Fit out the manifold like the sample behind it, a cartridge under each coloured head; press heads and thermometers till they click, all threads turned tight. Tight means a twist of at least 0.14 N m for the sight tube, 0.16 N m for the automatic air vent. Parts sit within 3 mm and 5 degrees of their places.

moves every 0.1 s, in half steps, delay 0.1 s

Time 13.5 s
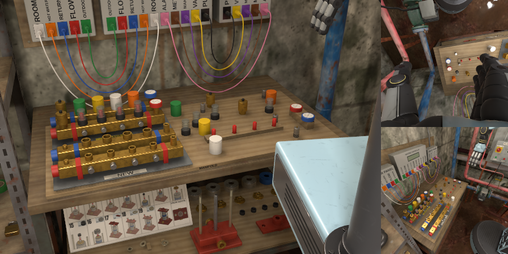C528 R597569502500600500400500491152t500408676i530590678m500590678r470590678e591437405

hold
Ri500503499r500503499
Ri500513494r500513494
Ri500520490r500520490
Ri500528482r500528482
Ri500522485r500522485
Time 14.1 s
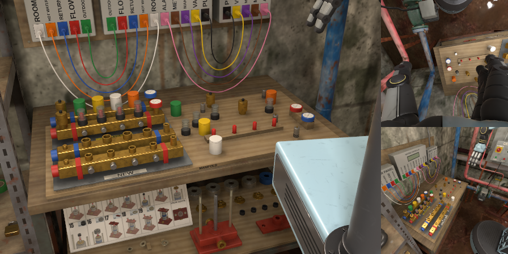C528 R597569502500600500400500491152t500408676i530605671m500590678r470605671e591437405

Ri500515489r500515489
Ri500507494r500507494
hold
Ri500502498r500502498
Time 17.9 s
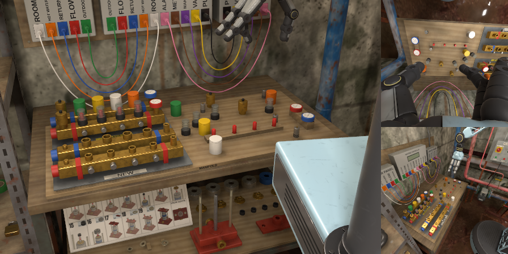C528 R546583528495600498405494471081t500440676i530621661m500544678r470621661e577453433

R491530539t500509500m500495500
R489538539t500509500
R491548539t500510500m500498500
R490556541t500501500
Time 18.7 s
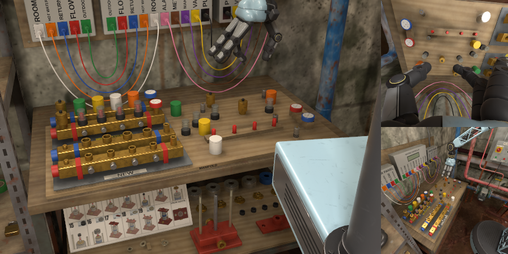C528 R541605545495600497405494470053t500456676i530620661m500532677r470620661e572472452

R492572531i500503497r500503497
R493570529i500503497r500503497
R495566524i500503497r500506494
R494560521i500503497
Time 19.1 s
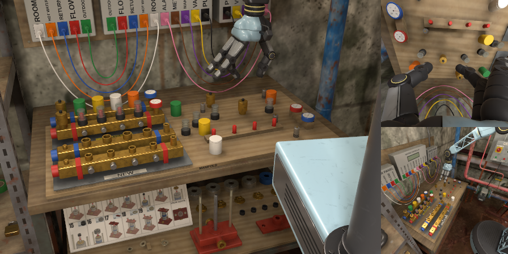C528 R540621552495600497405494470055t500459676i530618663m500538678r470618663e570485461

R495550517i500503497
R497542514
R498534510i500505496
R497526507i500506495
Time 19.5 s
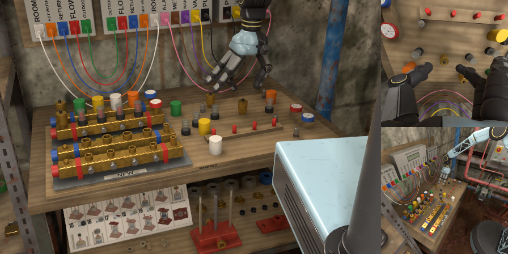C528 R539632556495600498405494470055t500460676i530615665m500538678r470619662e569494467

R498518506
R499512504i500505496
R501506503i500505496
Ri500505496
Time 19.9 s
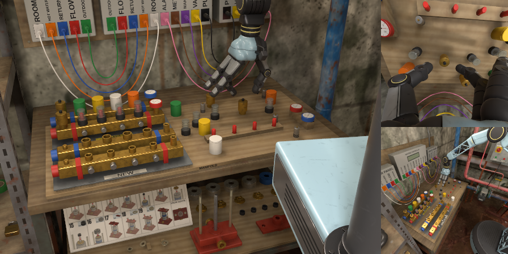C528 R538636557495600498405494470055t500460676i530619662m500538678r470619662e568498468

Ri500504496
hold
Ri500503497
Ri500503497
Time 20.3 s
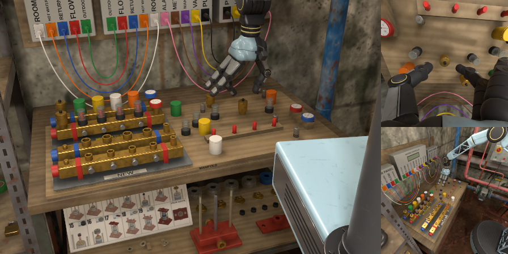C528 R538635557495600498405494470055t500460676i530621661m500538678r470619662e568498468

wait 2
R498508499t500503500i500504496m500497500
R496518500t500505500m500495500
R496528500t500505500
R497532501t500505500m500495500e486520507
R500532500t500505500m500496500e486520507
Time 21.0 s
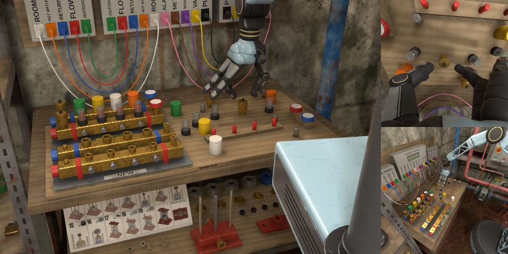C528 R538639557495600498405494470048t500463676i530620661m500534678r470619662e568500470

R498530499t500505500m500496500e495518507
R500520500t500505500m500496500e502514507
R502510501t500505500m500496500
R500504500t500505500m500496500
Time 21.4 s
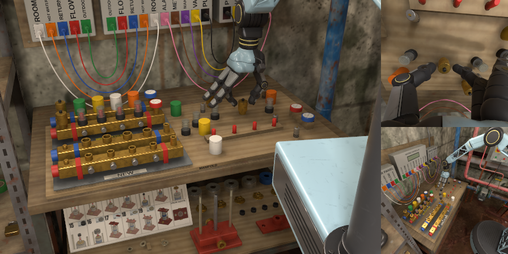C528 R537645557495600498405494470038t500468676i530620661m500529678r470619662e566504471

Rt500505500m500496500
Rt500505500m500496500
Rt500505500m500496500
Rt500504499m500495499
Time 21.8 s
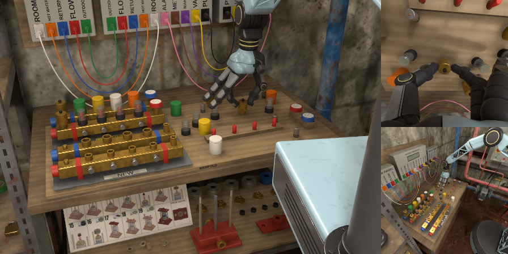C528 R537646557495600498405494470028t500474676i530620661m500525678r470619662e566505471

Rt500511496i500502499m500482494r500503498
Rt500519492i500498502m500470487r500499501
Rt500522491i500494505m500467485r500495504
Rt500523491i500492506m500466485r500491507
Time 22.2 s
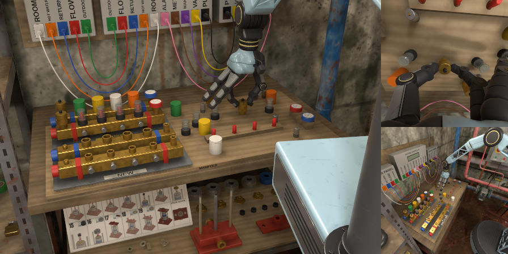C528 R537646557495600498405494470024t500476675i530620662m500523678r470620662e566505471

Rt500522491i500492506r500492506
R500498500i500494504r500494505
R497492497501498498500i500493504r500496503
R488480493501494498500
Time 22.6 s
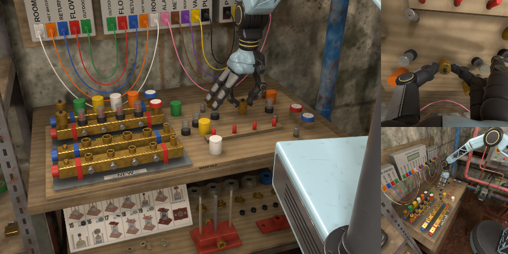C528 R537646557495600498405494470024t500476675i530611668m500523678r470611668e566505471

R467456480500484500500i500494504r500498501
R445434470500472500500i500493504m500466484
R421424456500460500500
R399432445498452499500i500497501r500497502
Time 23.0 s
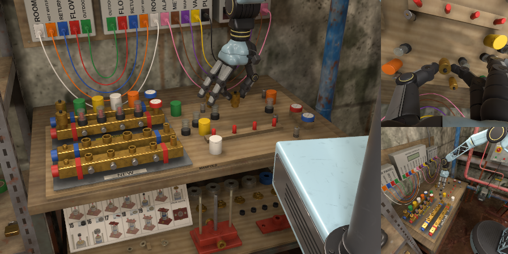C528 R529635552496600498411495455024t500476675i530602673m500523677r470608670e564498468

R389456439498448499500i500498501r500495503
R385480437500444500500i500497501
R385494437500444500500r500498501
R386498435498444499500i500497501r500498501e448502484
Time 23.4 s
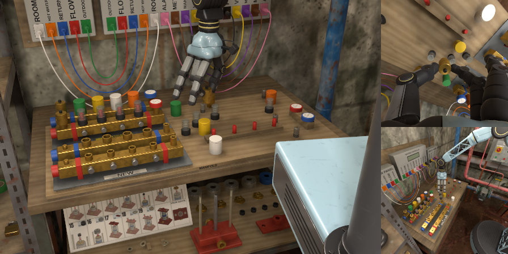C528 R504627538497600497436495423024t500476675i530598675m500523677r470603673e556490461

R386500435497444501500i500497501e446506483
R383500436499446502500e449510486
R385500437500446500500
R386498435500444500500r500498501
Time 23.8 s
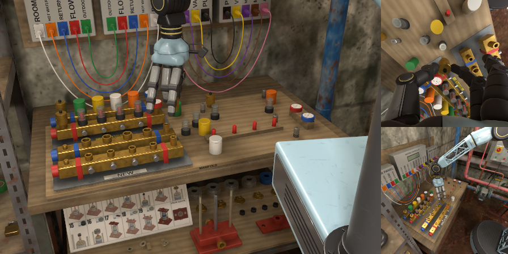C528 R479627524499600495474495404024t500476675i530595676m500523677r470602673e545491458

R386498435499444502500
R386498435499446502500
R385500437500446500500
R383500436500444500500
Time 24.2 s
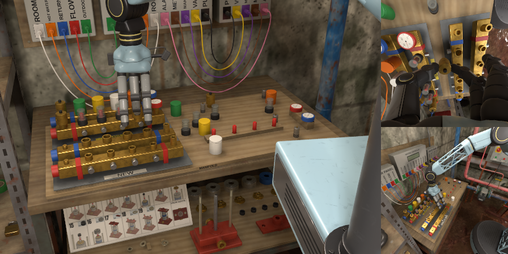C528 R454627510501600495516494401024t500476675i530595676m500523677r470601674e533496455

R386500435499444502500
R388498436499446502500
R389498437502446501500
R393500438502448501500
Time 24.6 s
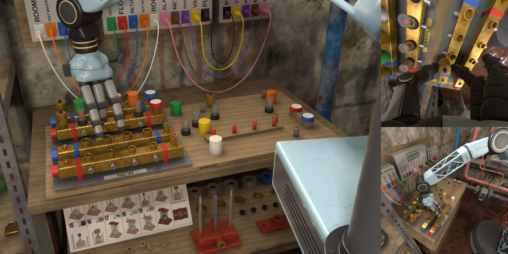C528 R429627495503600495556494417024t500476675i530595676m500523677r470601674e520504450

R412500450499458502500
R435500463499468502500
R461506478501480503500
R481512488502492501500
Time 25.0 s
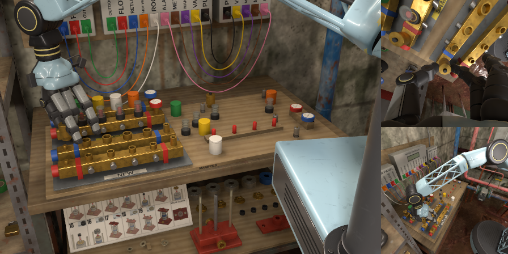C528 R411627485504600496578495437024t500476675i530595676m500523677r470601674e507514445

R495510496500498500500
hold
hold
hold
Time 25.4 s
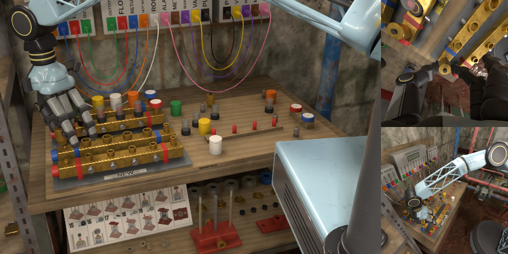C528 R410629485504600497579495439024t500476675i530595676m500523677r470601674e505516444

hold
hold
R505500498
R510502497
R510504497
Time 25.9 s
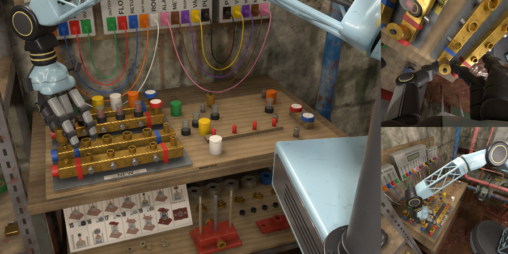C528 R410629484504600497579495439024t500476675i530595676m500523677r470601674e506516444

R505506498
R501508498
R500508500
R500508500
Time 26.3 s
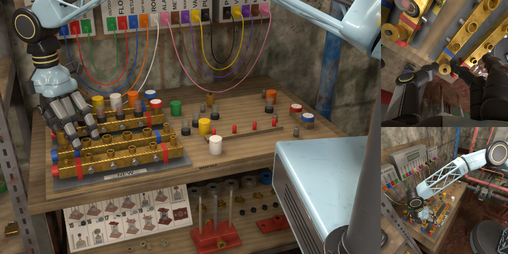C528 R411631484504600497579495439024t500476675i530595676m500523677r470601674e506515444

R502508501
R502506501
R502498501
hold
hold
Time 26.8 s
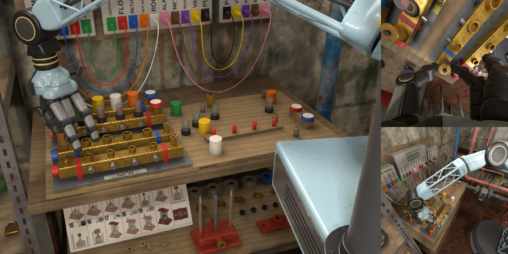C528 R411632484504600496579495439024t500476675i530595676m500523677r470601674e506516444

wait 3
R503498499i500497500r500496502
Ri500492503r500499500
Ri500486505r500486506
Ri500486505r500486506
Ri500486504r500486506
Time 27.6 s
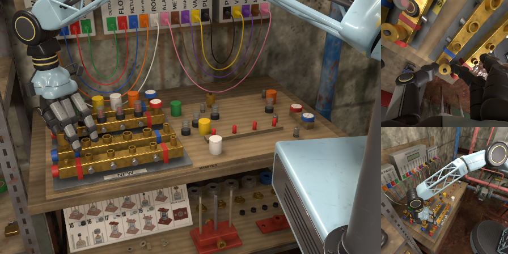C528 R411632484504600497579495439024t500476675i530588679m500523677r470597676e506516444

Ri500485504r500486505
Ri500485503r500485504
Ri500485502r500485504
Ri500485502r500485503
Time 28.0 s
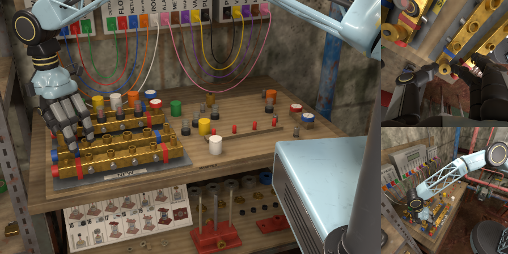C528 R411632484504600497579495439024t500476675i530570684m500523677r470578683e506516444

Ri500485501r500485503
Ri500485501r500485502
Ri500485500r500485501
Ri500506498r500506498
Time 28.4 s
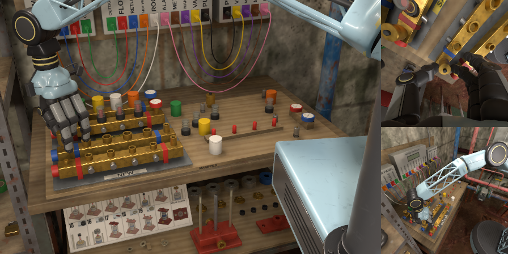C528 R411632484504600497579495439024t500476675i530552685m500523677r470560687e506516444

Ri500485499r500498499
Ri500486499r500485500
Ri500486499r500485501
Ri500486498r500485500
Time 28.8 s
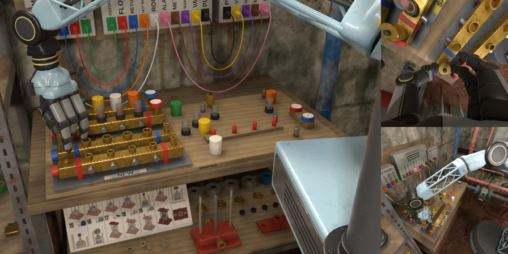C528 R411632484504600497579495439024t500476675i530539685m500523677r470554686e506516444

Ri500486497r500485499
Ri500486497r500485499
Ri500486496r500485498
Ri500486496r500486497
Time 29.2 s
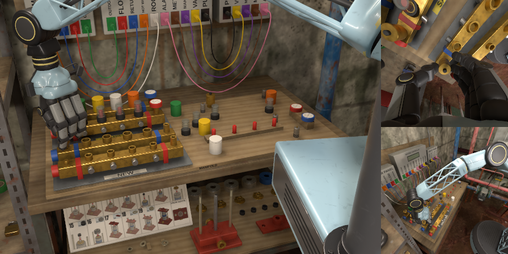C528 R411632484504600497579495439024t500476675i530523682m500523677r470534686e506516444

Ri500487495r500486497
Ri500487495r500486496
hold
hold
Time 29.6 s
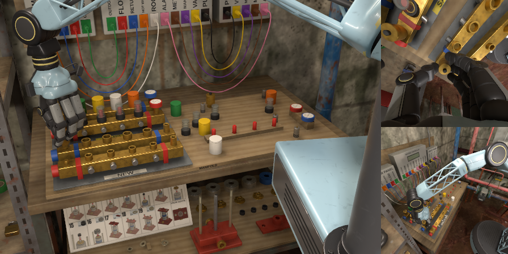C528 R411632484504600497579495439024t500476675i530509677m500523677r470519683e506516444

R503500499500522500500
R503500499500548500500
R503500499500570500500
R504500500500584500500
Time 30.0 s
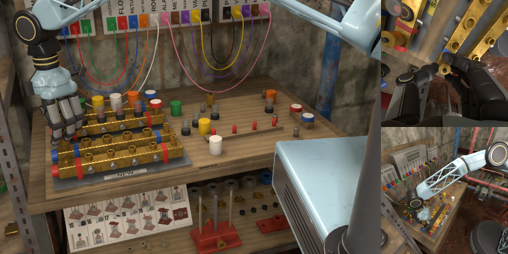C528 R411632484503600496567495426024t500476675i530503675m500523677r470512681e506516444

R503500499500590500500
R503500499500592500500
R503500499500592500500
R503500499500592500500
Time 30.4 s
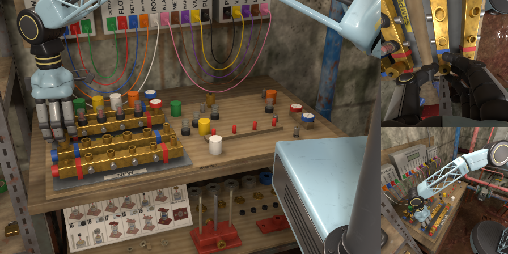C528 R411632484500600495509495401024t500476675i530502675m500523677r470512681e504513441

R501500498500592500500
R501500498502590501500
R501500498502590501500
R500500500500590500500
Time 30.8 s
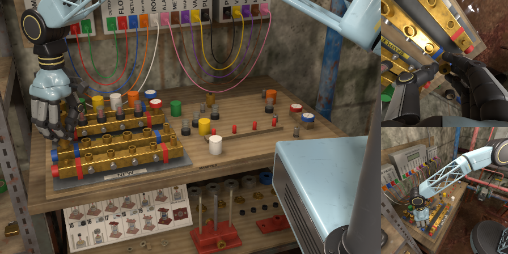C528 R411632484497600496443495418024t500476675i530502675m500523677r470512681e503508437

R500500500500590500500
R498500499500590500500
R498500499502590501500e476488463
R498500499502590501500
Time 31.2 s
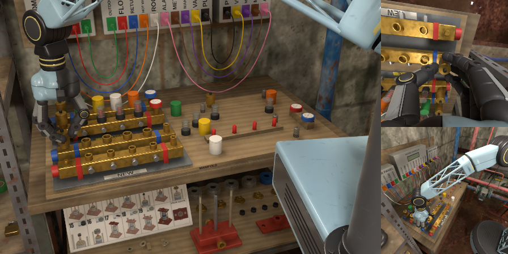C528 R411632484495600498404495473024t500476675i530502675m500523677r470512681e499505431

R499500502500590500500
R499500502500590500500
R497500501502590501500
R497500501502590501500
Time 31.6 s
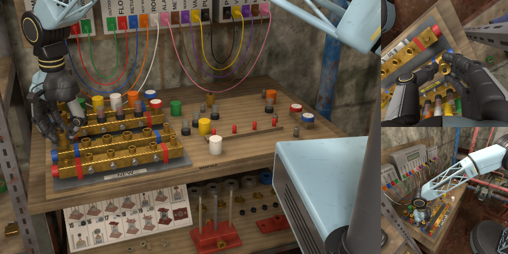C528 R411632484496600502409495540024t500476675i530502675m500523677r470512681e494504423

R499500502502590501500e471508460
R499500502502590501500
R499500502502590501500
R499500502500588500500
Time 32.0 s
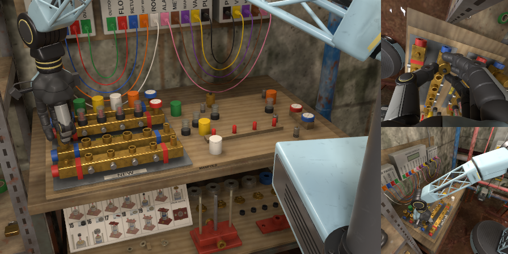C528 R411633484497600504448495585024t500476675i530502675m500523677r470512681e488505415

R499500502500588500500
R501500503502588501500
R501500503502586501500
R501500503500586500500
